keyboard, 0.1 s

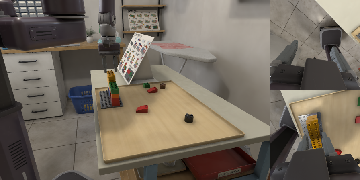R -121 226 842, 0 100 -1, 97 0 23, 38. L -411 51 1131, 0 100 -1, 68 0 -73, 94. Base. Camera 362, -1 37 93, 100 2 0

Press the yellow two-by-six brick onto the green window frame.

-
